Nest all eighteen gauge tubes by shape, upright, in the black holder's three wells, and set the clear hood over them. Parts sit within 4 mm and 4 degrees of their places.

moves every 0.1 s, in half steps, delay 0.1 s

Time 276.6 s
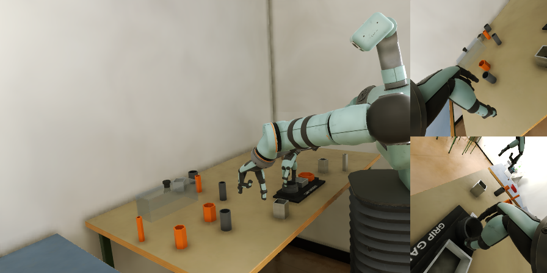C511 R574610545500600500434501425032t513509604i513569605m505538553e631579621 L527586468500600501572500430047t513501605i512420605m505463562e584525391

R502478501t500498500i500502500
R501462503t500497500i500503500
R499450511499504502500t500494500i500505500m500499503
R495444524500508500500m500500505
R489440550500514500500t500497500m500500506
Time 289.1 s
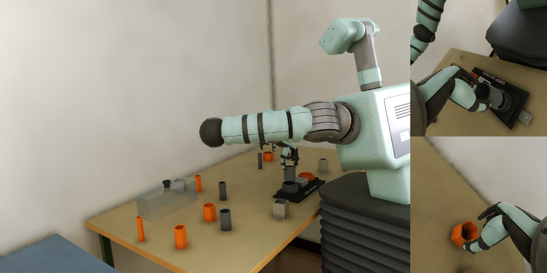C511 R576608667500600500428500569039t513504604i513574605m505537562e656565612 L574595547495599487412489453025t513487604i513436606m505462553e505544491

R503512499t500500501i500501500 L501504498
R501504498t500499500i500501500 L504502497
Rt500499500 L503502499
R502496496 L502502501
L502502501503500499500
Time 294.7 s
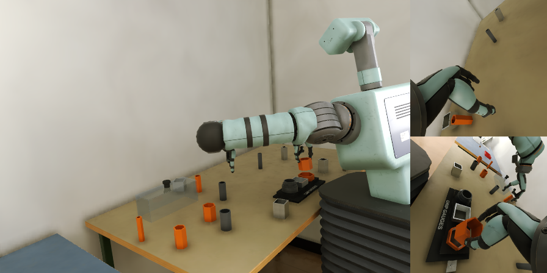C511 R596596573510599491405507468029t513511604i513566605m505538553e679570612 L519597569501600501505501400041t513497604i513424606m505463562e503544474

L449498518499462502500
L450498516501462503500
R500498500 L450496516501464503500
L450496516499464502500
L453496515499464502500
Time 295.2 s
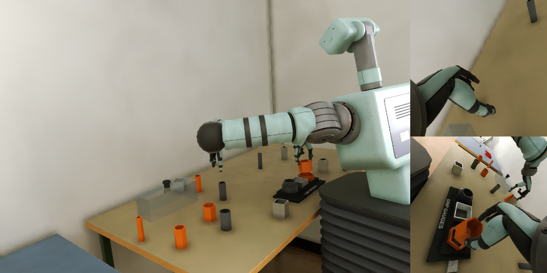C511 R596598573510599491405507468029t513511604i513566605m505538553e679571612 L504597574500600501539501408041t513497604i513424606m505463562e503545479

L453498515499464502500
L451498515499464502500e504500533
L452496513502462501500
L452496513502462501500
L452498513499464502500
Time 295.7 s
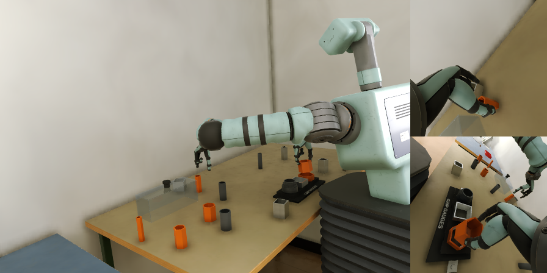C511 R596598573510599491405507468029t513511604i513566605m505538553e679571612 L489597579500600501569500428041t513497604i513424606m505463562e504545486

L450496512499464502500
L450496512499464502500
L450498512499464502500
L451498510499464502500
L452508508499464502500
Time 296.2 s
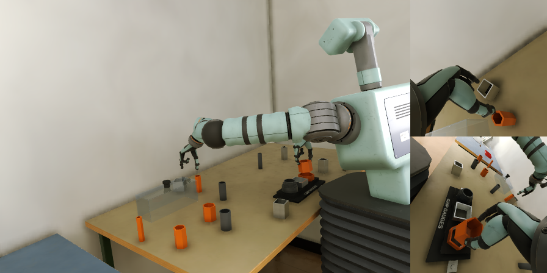C511 R596598573510599491405507468029t513511604i513566605m505538553e679571612 L475597582500600500590499456041t513497604i513424606m505463562e507546497

L454520509501466503500
L467528504501476503500
L484530501499488502500
L496526500500494500500
L500518500
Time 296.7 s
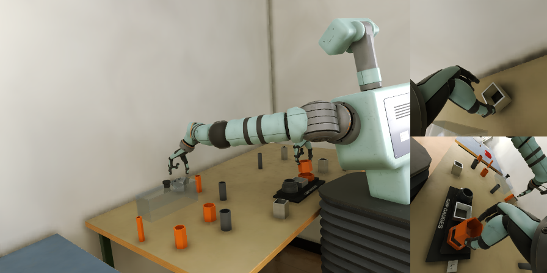C511 R596598573510599491405507468029t513511604i513566605m505538553e679571612 L464604584500600499598499481041t513497604i513424606m505463562e512550509

Rt500513499
L504500497
hold
hold
hold
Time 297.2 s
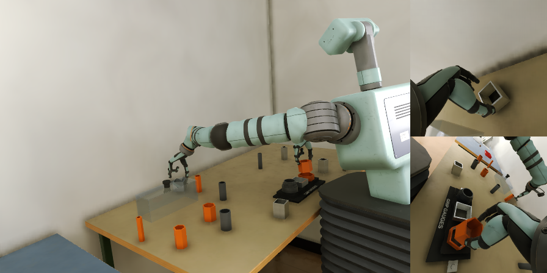C511 R596598573510599491405507468029t512511605i513566605m505538553e679571612 L463607584500600500598500482041t513497604i513424606m505463562e513551510

hold
hold
R501498498
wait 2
R503504499498500499500 L503512499t500498500
R505510498498502499500 L504526500t500497500
R504508497 L504522500t500493500i500505500m500500498
R503502499 L503510499t500499500i500502500m500501500
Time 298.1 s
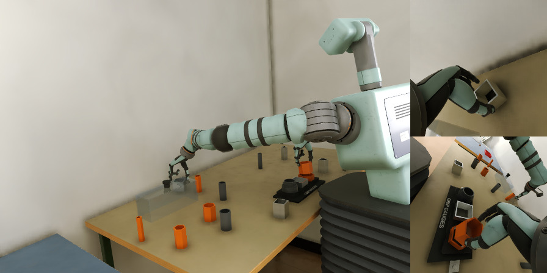C511 R596600573510599490405507469029t512511605i513566605m505538553e680572611 L464611585501600500598499482039t513496604i513424606m505463562e514553511

R503502499 L504502497t500496500i500503500m500500499
R501504498 Lt500502500i500499500m500500501
R500502500
R500502500502500501500
R504504495510500511500
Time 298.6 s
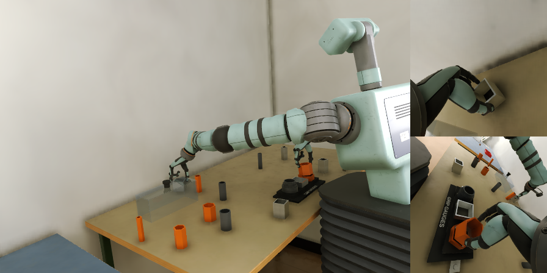C511 R596602573510599490405507469029t512511605i513566605m505538553e680573611 L464612585500600500598500482037t513494604i513426606m505463562e514554511

R511504490517500519500
R511500492513500515500 L504496497
R504498495
hold
hold
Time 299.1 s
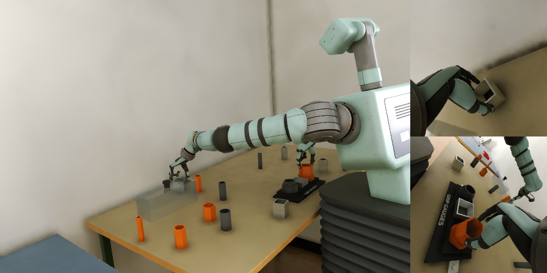C511 R597603572500600499405500469029t512511605i513566605m505538553e684577608 L464612585500600500598500482037t513495604i513426606m505463562e514554511

R501508498 Lt499497500
R504520497 L504498497t499495500i500503500
R504524497 Lt500495500
R502524496e503522484 Lt500496500
R501518498e502518487 Lt500496500i500503500
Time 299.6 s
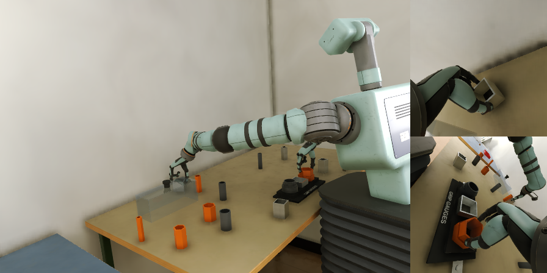C511 R597608572500600498405500469029t512511605i513566605m505538553e685579607 L464612585500600500598500482032t513491604i513428606m505463562e514554511

R501510498e499510493 Lt500496500i500503500
Re497504496
Lt500499500i500500499
Lt500495500i500505500m500500499
Lt501490499i501510499m500500497
Lt501488498i501511499
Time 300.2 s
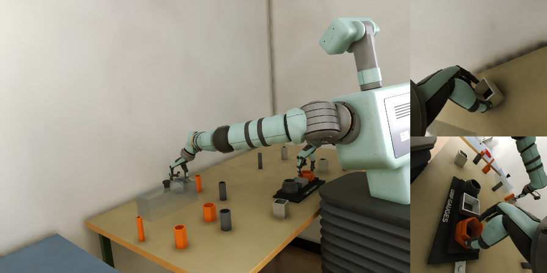C511 R597610572500600498405500469029t512511605i513566605m505538553e686582605 L464612585500600500598500482029t513488605i513430605m505463562e514554511

Lt501487498i501513499m500500497
Rt501510499i501490499 L502492496t501487498m500500497
R503498499t500503500i500497500 L502474496
Rt500499500i500501500 L505452498500502500500m500500497
R501498498t500499500i500501500 L517432501500508500500e488466488
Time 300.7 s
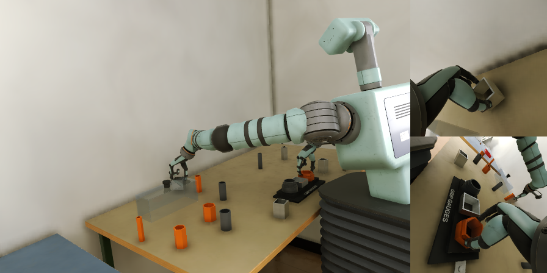C511 R597610572500600498405500469030t512510605i513567606m505538553e686582605 L464609585500600500598499481027t513487604i513431606m505463557e514553511

R501496498t500498500i500502500 L530420503500516500500
R503478499t500498500i500502500 L547426503500524500500i501513498m500500498
R502458501t500495500i500506500m500500501 L565436504501532498500
R503446512501502498500t500496500i500505500m500499505 L570456502502538496500
R509440528500508500500t500498500m500498506 L570472502499538497500m500499498
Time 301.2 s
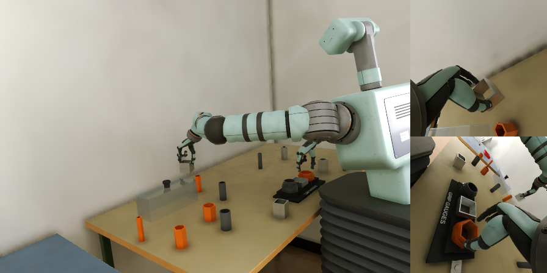C511 R597604572500600499405500470036t512506605i513571606m505538553e685579607 L476591586500600500592500460027t513487604i513432605m505463554e509544503

R516440554500516500500m500499506 L571486500499538497500
R522442579500524500500m500500505 L571494500500538496500
R530450591502530501500e551456504 L568496497500538496500
R535462594502534501500 L570496493499540497500
R540474594500536500500m500500501 L570496491499538497500
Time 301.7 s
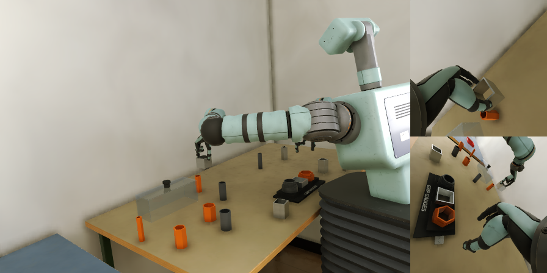C511 R603590592500600499400500490038t512505605i513573605m505536561e694565612 L494589586502600500571498430028t513487604i513432605m505462553e506543495

R544482594501538498500 L570498491500538496500
R548488591503538499500 L569498490500538496500
R552494587502538501500 L570498489499538497500
R557498585502538501500e547482480 L570496487499540497500
R561498582503536499500e543484480 L571496485499538497500e498498495
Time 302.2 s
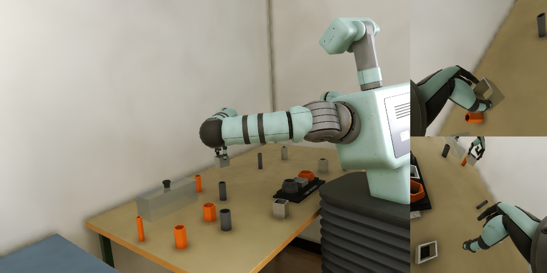C511 R616586618499600499404500526038t512505605i513573605m505536562e710555608 L513589584503600498542497409028t513487604i513432605m505462553e505544490

R556498569503530499500 L572498483499538497500
R545496550501522498500 L575498482499538497500
R526498525501512498500 L576498479499538497500
L575498478498540495500
L577498477497540496500
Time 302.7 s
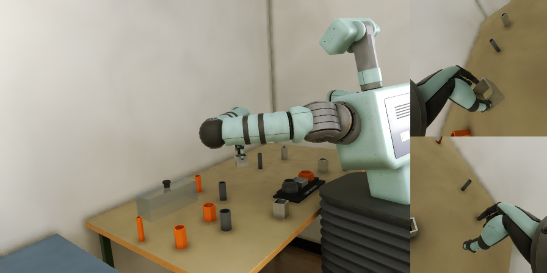C511 R627587632500600500411500546038t512505605i513573605m505536562e719550604 L534589579503600496506496400028t513487604i513432605m505462553e505544489

L579498473499538497500
L582496472499538497500
L583496470499538497500
L586496468497538496500
L590498465496538498500
